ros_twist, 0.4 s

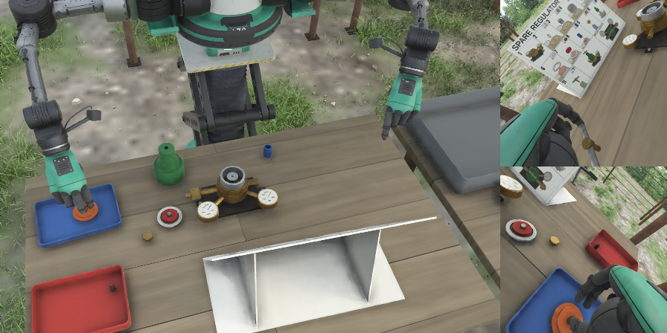R 481 -476 57, -1 1 -100, 98 18 -1, 20, tips 15 29 124, 24 64 125, 6 64 125, -10 40 67, -21 39 60. L 504 288 142, -1 0 -100, -82 58 1, 43, tips 15 -8 125, 15 -85 125, 6 -45 63, -10 -43 56, -22 -42 51. Base. Camera 1217 -322 982, -61 21 -76, 28 96 4

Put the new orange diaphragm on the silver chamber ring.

right_twist: {linear: {x: -0.010, y: -0.016, z: -0.034}, angular: {x: 0.00, y: 0.00, z: 0.00}}
right_gripper: {position: 0.020}
right_thumb: {thumb_x: 0.000, thumb_y: 0.000, thumb_z: 0.000}
right_index: {index_x: 0.000, index_y: 0.000, index_z: 0.000}
right_middle: {middle_x: 0.000, middle_y: 0.000, middle_z: 0.000}
right_ring: {ring_x: 0.000, ring_y: 0.000, ring_z: 0.000}
right_little: {little_x: 0.000, little_y: 0.000, little_z: 0.000}
left_twist: {linear: {x: 0.000, y: 0.000, z: 0.000}, angular: {x: 0.00, y: 0.00, z: 0.00}}
left_gripper: {position: 0.028}
left_thumb: {thumb_x: 0.000, thumb_y: 0.000, thumb_z: 0.000}
left_index: {index_x: 0.000, index_y: 0.000, index_z: 0.000}
left_middle: {middle_x: 0.000, middle_y: 0.000, middle_z: 0.000}
left_ring: {ring_x: 0.000, ring_y: 0.000, ring_z: 0.000}
left_little: {little_x: 0.000, little_y: 0.000, little_z: 0.000}
cmd_vel: {linear: {x: 0.000, y: 0.000}, angular: {z: 0.000}}
